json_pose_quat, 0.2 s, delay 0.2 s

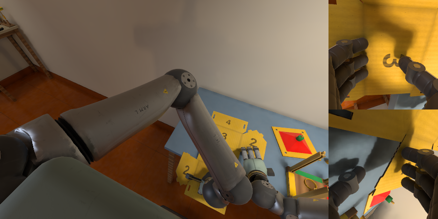R 530 -205 43, 81 -2 -58, 51 49 71, 48, tips 0 -33 145, 23 32 146, 0 32 146, -23 32 146. L 367 -67 8, 41 -2 -91, 91 0 41, 40, tips 0 30 145, 23 -28 147, 0 -28 147, -23 -28 147. Base. Camera 124 31 702, 58 28 -77, 43 -90 0
{"right": {"position": [0.530, -0.205, 0.043], "rotation": [0.398, 0.454, 0.765, 0.226], "gripper": 0.048, "thumb": [0.000, -0.033, 0.145], "index": [0.023, 0.032, 0.146], "middle": [0.000, 0.032, 0.146], "ring": [-0.023, 0.032, 0.146]}, "left": {"position": [0.367, -0.067, 0.008], "rotation": [0.156, 0.694, 0.688, 0.145], "gripper": 0.040, "thumb": [0.000, 0.030, 0.145], "index": [0.023, -0.028, 0.147], "middle": [0.000, -0.028, 0.147], "ring": [-0.023, -0.028, 0.147]}, "base": [0.000, 0.000, 0.000]}

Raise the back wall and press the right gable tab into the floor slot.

{"right": {"position": [0.535, -0.204, 0.044]}, "left": {"index": [0.023, -0.027, 0.147], "middle": [0.000, -0.027, 0.147], "ring": [-0.023, -0.027, 0.147]}}
